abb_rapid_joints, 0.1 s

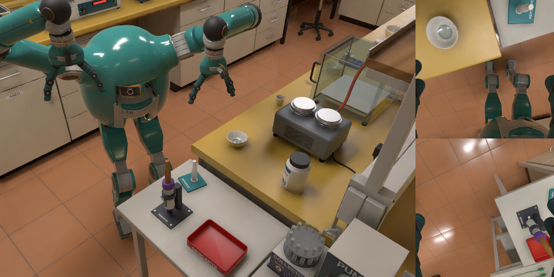R joints 160 77 -92 88 126 -115 -41, 439 -247 393, 0 0 -100, 0 100 0, 126, tips 0 -75 146, 12 74 147, -12 74 147. L joints 151 71 -94 96 -57 98 -34, 473 178 294, 0 0 -100, 0 -100 0, 126, tips 0 75 145, 12 -74 147, -12 -74 147. Torso joints 378. Base. Camera 1403 -299 968, -69 35 -64, 42 90 3
T_ROB_R: MoveAbsJ [159.7,77.1,-91.6,87.5,126.0,-115.2,-40.7], vmax, fine, tool0;
T_ROB_R: g_MoveTo 126.1;
T_ROB_R: Set_thumb [0.0,-74.9,145.6];
T_ROB_R: Set_index [11.5,73.6,146.7];
T_ROB_R: Set_middle [-11.5,73.6,146.7];
T_ROB_L: MoveAbsJ [151.2,70.5,-94.4,95.9,-56.6,98.5,-33.6], vmax, fine, tool0;
T_ROB_L: g_MoveTo 126.1;
T_ROB_L: Set_thumb [0.0,75.1,145.4];
T_ROB_L: Set_index [11.5,-74.1,146.5];
T_ROB_L: Set_middle [-11.5,-74.1,146.5];
Set_torso [378.3];
Set_base [0.0,0.0,0.0];

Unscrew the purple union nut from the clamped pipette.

T_ROB_R: MoveAbsJ [159.4,77.0,-91.7,87.1,125.8,-115.1,-41.2], vmax, fine, tool0;
T_ROB_L: MoveAbsJ [151.0,70.1,-94.5,95.4,-56.6,98.5,-33.7], vmax, fine, tool0;
Set_base [18.7,-15.8,1.9];
